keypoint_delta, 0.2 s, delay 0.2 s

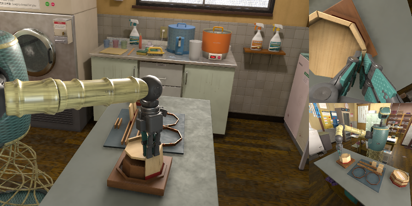R 13 578 883, 7 99 -9, 55 -11 -83, 8. Camera 724, 2 40 91, 100 -4 0

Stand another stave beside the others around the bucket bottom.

R500502500492501512508497487
